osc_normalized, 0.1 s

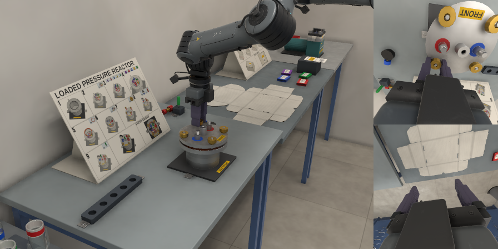R 200 -269 1099, 0 0 -100, 0 -100 0, 94. L 293 323 943, 0 0 -100, 10 100 0, 26. Base. Camera -233 1426 1510, 41 -80 -43, -89 -46 1

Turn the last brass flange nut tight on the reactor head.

[0.000, 0.000, 0.000, 0.000, 0.000, 0.000, -1.00, -0.002, 0.001, 0.000, 0.007, 0.004, -0.351, 0.99, 0.000, 0.000, 0.000]
